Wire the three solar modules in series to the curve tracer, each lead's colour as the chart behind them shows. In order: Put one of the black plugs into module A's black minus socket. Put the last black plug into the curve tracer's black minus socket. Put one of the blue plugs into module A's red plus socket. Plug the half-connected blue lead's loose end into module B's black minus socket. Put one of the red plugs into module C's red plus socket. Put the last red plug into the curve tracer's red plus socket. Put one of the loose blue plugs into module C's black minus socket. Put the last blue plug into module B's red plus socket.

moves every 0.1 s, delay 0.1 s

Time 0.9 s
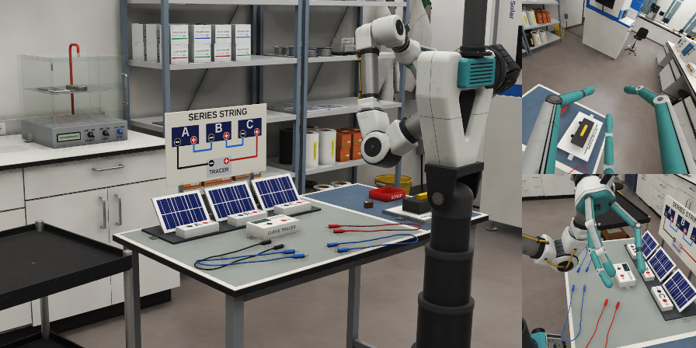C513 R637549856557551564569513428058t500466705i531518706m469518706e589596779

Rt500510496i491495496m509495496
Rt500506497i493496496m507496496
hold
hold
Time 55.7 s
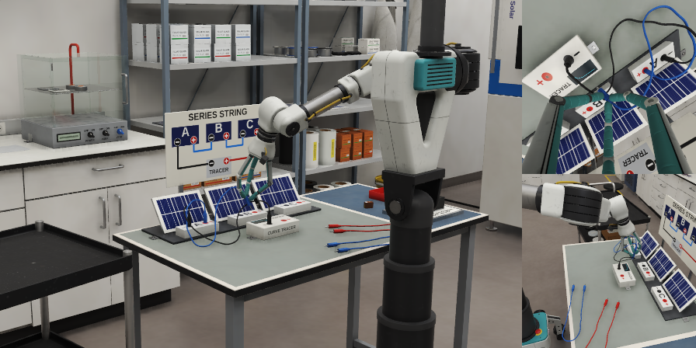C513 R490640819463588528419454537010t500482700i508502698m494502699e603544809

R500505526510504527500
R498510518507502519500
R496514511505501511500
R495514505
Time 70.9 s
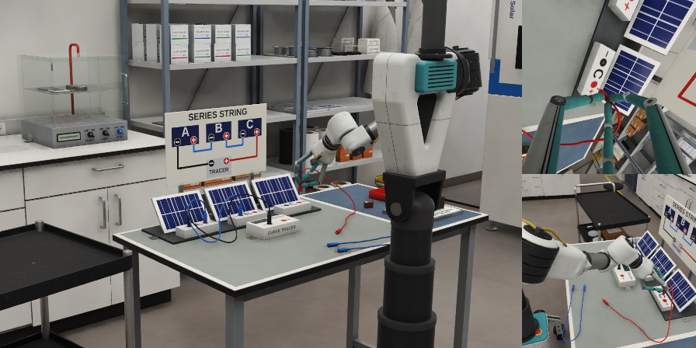C513 R537642868460573555460432561008t500484699i507502699m492503699e646549809

R498506500
hold
R500499499
hold
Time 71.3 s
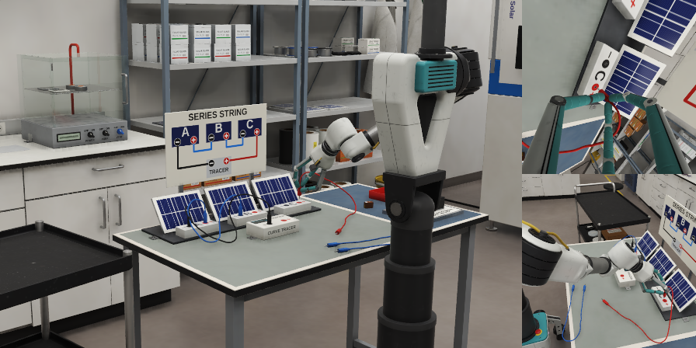C513 R536645869459572556460431560008t500484699i507502699m492503699e645551808

hold
hold
R501502499
R501505499
R501507501
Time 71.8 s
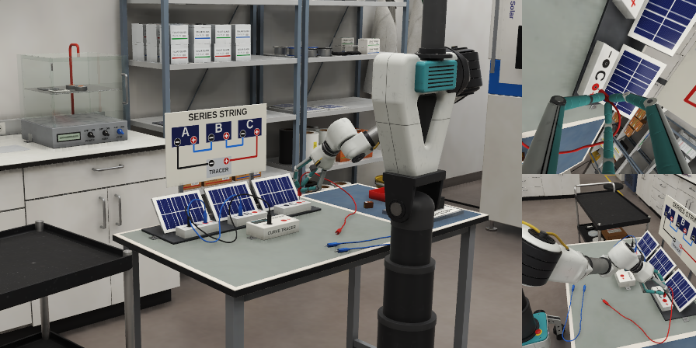C513 R536646869459572556460431560008t500484699i507502699m492503699e645552808

R500505502
R500504503e496498501
R499503502e496498501
R499502502e496500501
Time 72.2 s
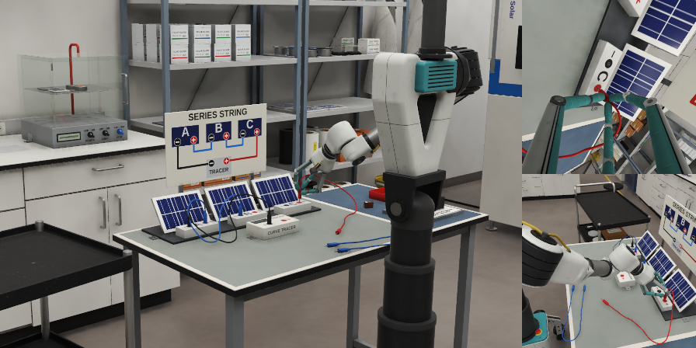C513 R536648870459572556460431560008t500484699i507502699m492503699e644552808

R499502500e498503500
hold
hold
hold
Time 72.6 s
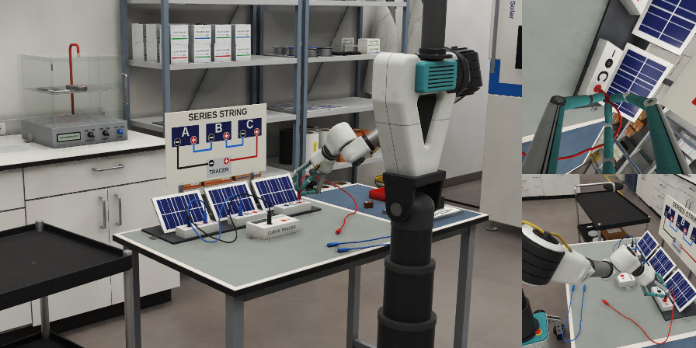C513 R536649871459572556460431560008t500484699i507503699m492503699e643552809

R501503498
R502507497
R502510496
R502512495
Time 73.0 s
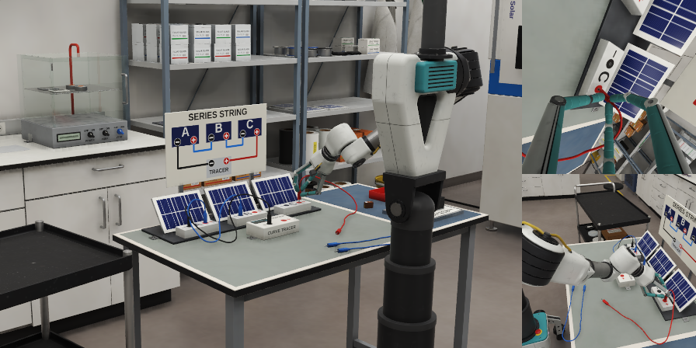C513 R536650870459572556460431560010t500484699i507505699m492505699e643554809

R502513495
R502513496500499499500
R503516495
R504518495499500499500
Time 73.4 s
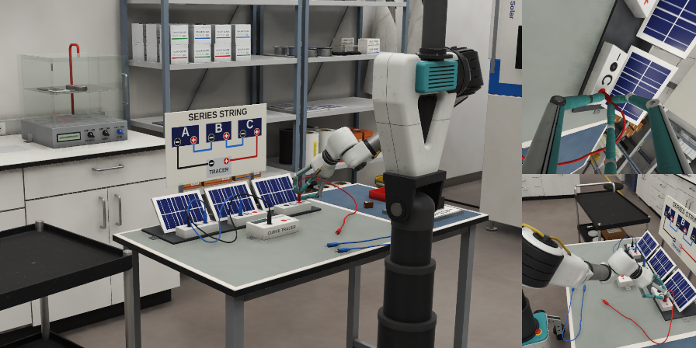C513 R537652869459572556460430559014t500484699i507509699m493510699e643555808

R504520495
R504521496t500498501
R503517496
hold
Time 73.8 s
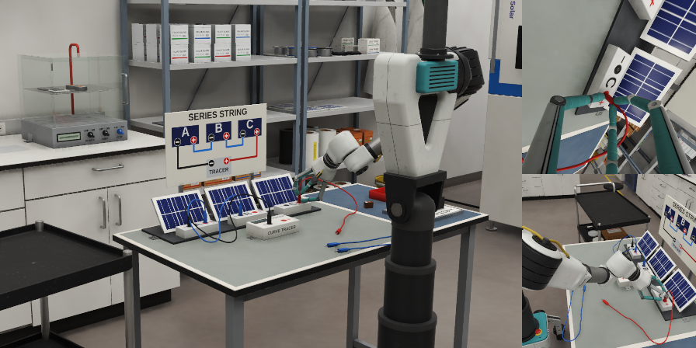C513 R537654868458571557460429559020t500483699i507514699m492514699e643557808

hold
hold
R500505501
R498496503
R497490505
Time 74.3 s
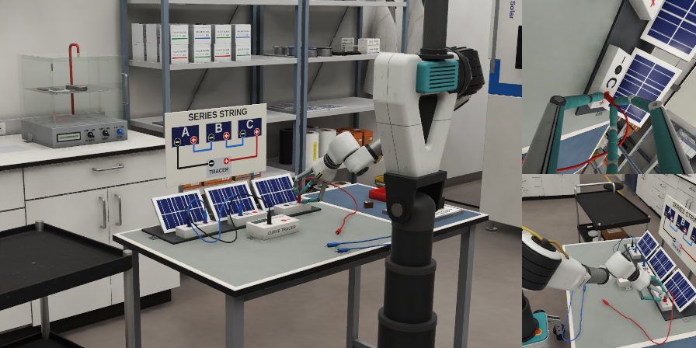C513 R537654869458571557460430559019t500483700i507513699m492513699e643557808

R497488504e497488503
R499490501i487496496m513496496
Ri486500496m512500497
Ri487503496m511503497
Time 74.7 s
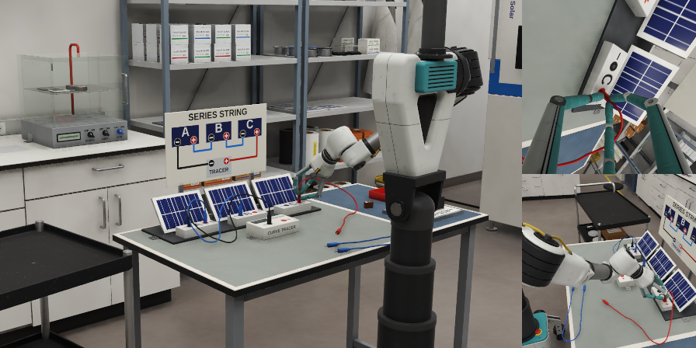C513 R536652870459573555459431560010t500483700i508503699m493504699e642554809

hold
Rm513501496
Rt500502499i506505500m493504500
Rt500500499i509506500m490506500
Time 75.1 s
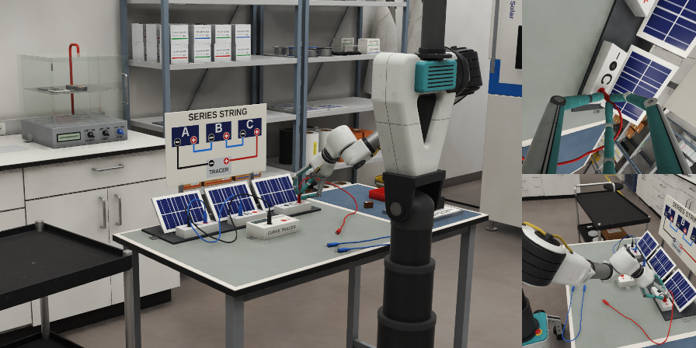C513 R536652870459573555459431560010t500483700i508504699m493504699e642553809

Ri510507501m489506501
R501499498t500499501i505502501m495502501
R501498497i500499500m500499500
R504492493499500499500
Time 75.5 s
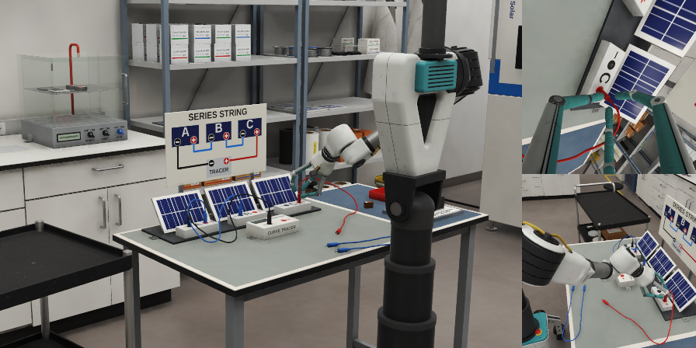C513 R536650870459573556459431560025t500483699i517510700m483510700e643553809

R507484489497500498500m502499500
R512474483494500496500i499500500
R516468478490501495500
R518471475485504494500
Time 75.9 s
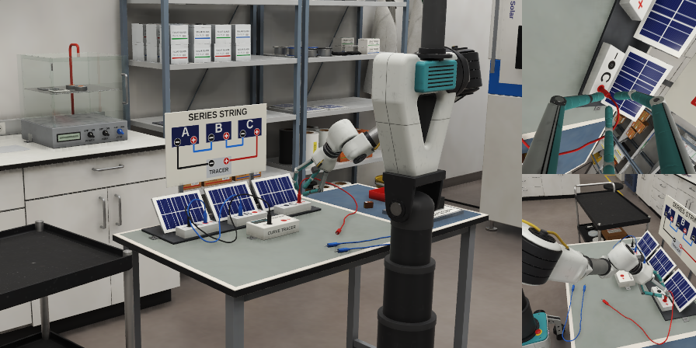C513 R539646867461575553458434562022t500483700i516509699m485509700e646550809

R519478476480508493500
R518488478475511494500
R518496480472514494500
R518501480470515494500e490482503
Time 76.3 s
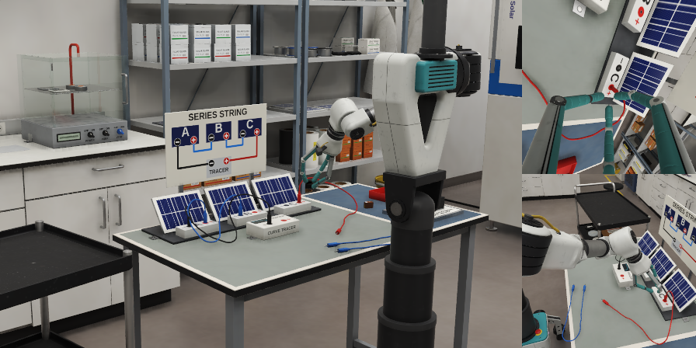C513 R546639859470587538460452578022t500483700i515509699m485509700e649541809

R518502480469516494500
R517503481469516495500
R517504481469516495500
R518506481469516495500
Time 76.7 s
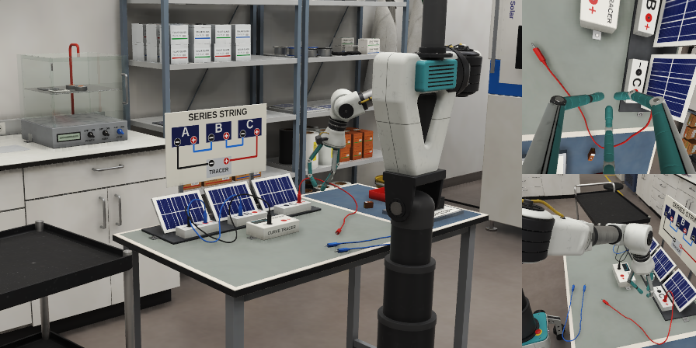C513 R553641851480597510474485595022t500483700i515509699m485509700e646536810

R519509480469516495500
R518511480469516495500
R519512481469516495500
R519513481469516495500
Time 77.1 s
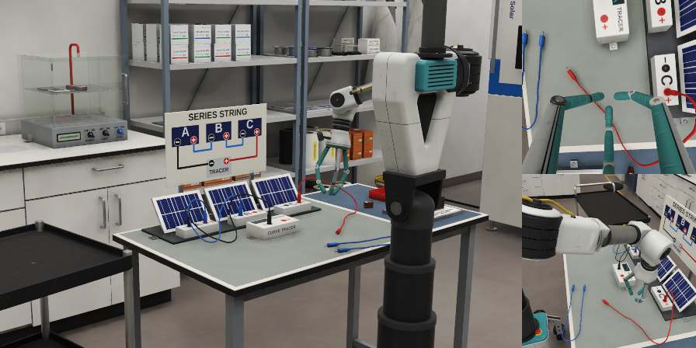C513 R560644843484596477493522597022t500483700i515509699m485509700e641538811

R519514481469516495500
R518513482472515496500
R516512483475513496500
R514509486481510497500
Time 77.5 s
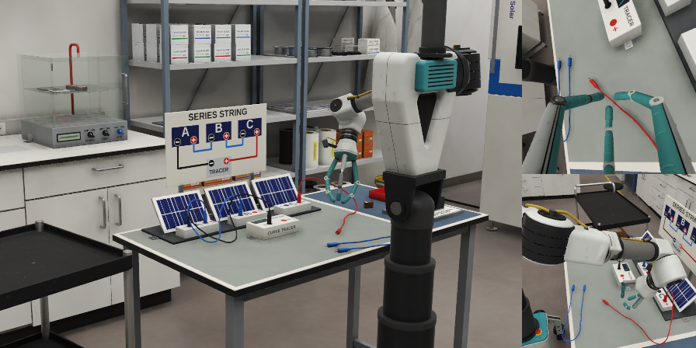C513 R566649835481583447513556582022t500483700i515509699m485509700e633546811

R510506489486507498500
R506503493492505499500
hold
hold
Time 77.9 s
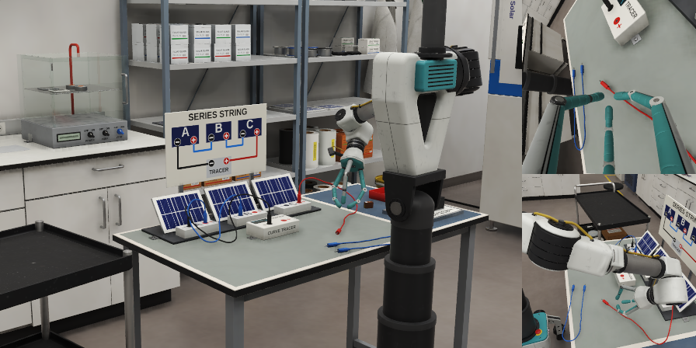C513 R569651831477571434522570568022t500483700i515509699m485509700e629552810

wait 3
R501498498
hold
hold
R499504491
R496510484500499500500e496504500
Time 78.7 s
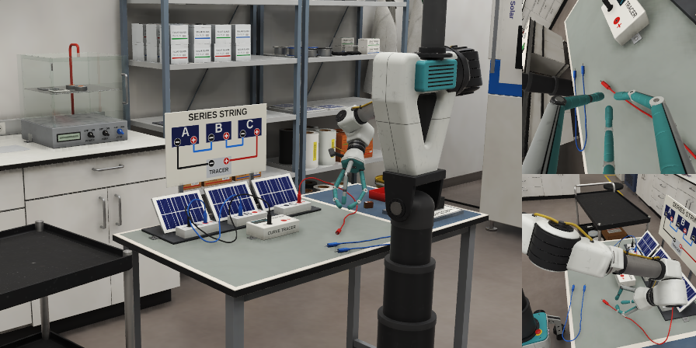C513 R569651830477571433523571567022t500483700i515509699m485509700e629553810

R493519474
R490525469
R490527468500499499500
R492526471
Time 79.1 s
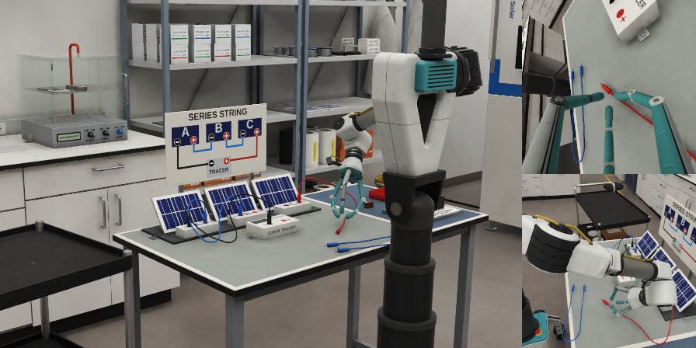C513 R567658822478571433522571567022t500483700i515509699m485509700e630554810

R494521477
R496516484
R498511490
R498507493
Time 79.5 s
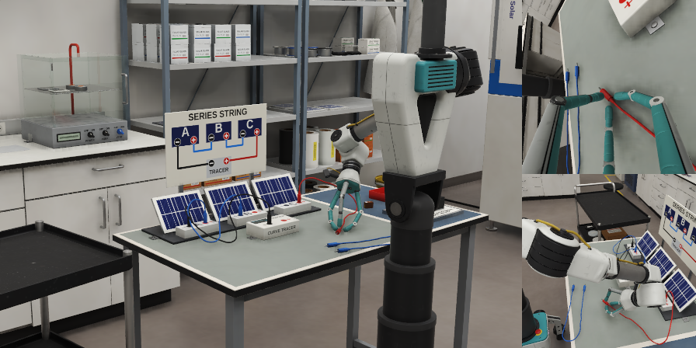C513 R565666815479571433522571567021t500483700i515507699m485507699e630557809

hold
Ri502504502m498505501
Ri503506502m498507501
Ri503507503m497508502
Ri504508503m497509502
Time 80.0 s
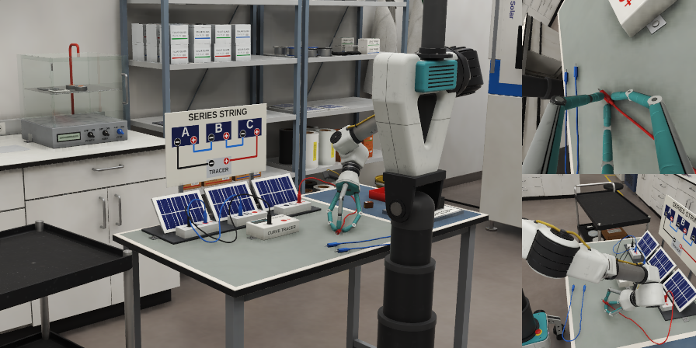C513 R564667814478571433522571567017t500483700i513504698m486504698e629558809

Ri484494496m516495496
Ri479493494m521494494
Ri482494495m518494496
Rt500500499i485499496m513500497
Ri485501496
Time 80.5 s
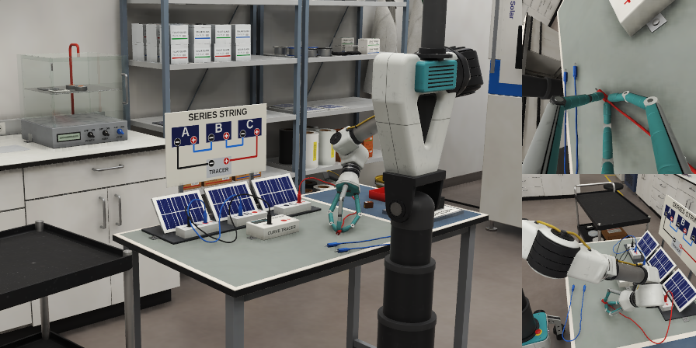C513 R565667814478571433522571567010t500482700i507500697m492500697e629558809

Rt500502498
Rm512501497
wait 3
R501495498
R500489498
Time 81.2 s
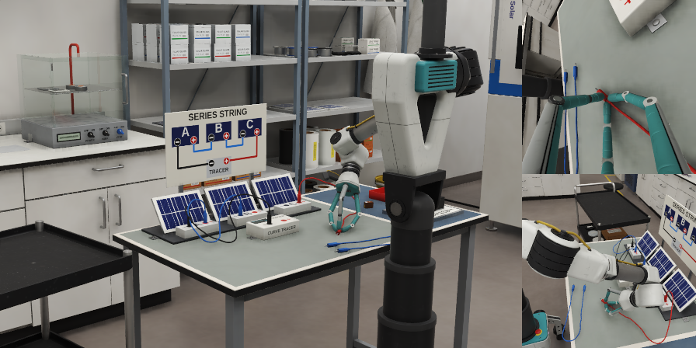C513 R564667814478571433522571567008t500483698i507500698m492501698e629558809

R497477498e504487503
R493466498
R490462498
R490465498
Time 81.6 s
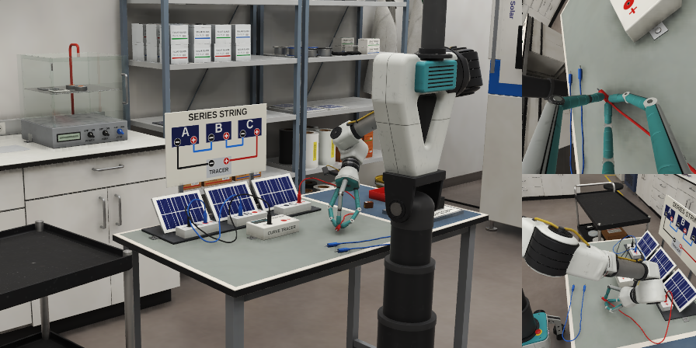C513 R563660814478571433522571567009t500483698i506502698m492503699e632552810

R493477498
hold
hold
hold
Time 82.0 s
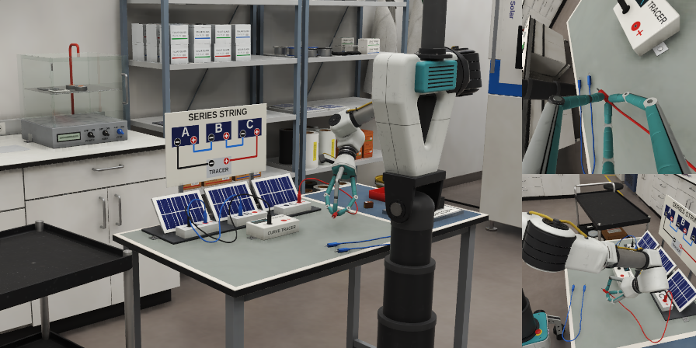C513 R561653814478571433522570567009t500483698i506502698m492503699e634550811

hold
R495494497506496503500
R489490495513491505500
R483486493520487507500
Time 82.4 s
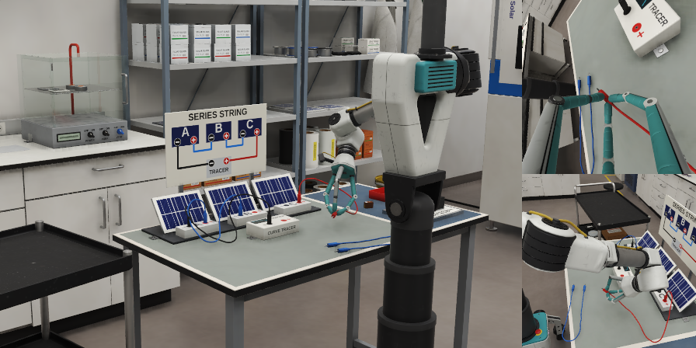C513 R560652814479573435520569570009t500483698i506502698m492503699e634549811

R479484491525485507500e514476500
R477483490527484508500e513475500
R476482490528483509500
R477483490527483509500
